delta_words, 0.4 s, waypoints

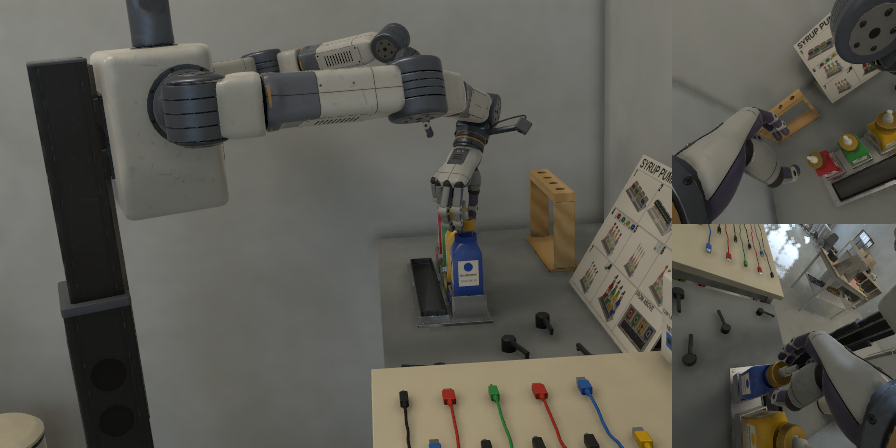R 209 397 1427, 0 100 1, -62 0 -79, 47, tips 15 16 124, 24 78 126, 6 78 125, -10 41 66, -22 39 60. L 217 264 1696, 0 100 0, -100 0 3, 49, tips 16 -15 124, 24 -79 125, 6 -79 126, -10 -41 66, -21 -39 60. Base. Camera 587, -2 26 97, 100 9 0

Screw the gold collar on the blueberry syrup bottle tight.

R away 1 cw 17 close 29t500512500i500490500m500490500r500500500l500500500 L away 1 tipaway 1 close 1t500500500i500500500m500500500r500500499l500500500 B500500500
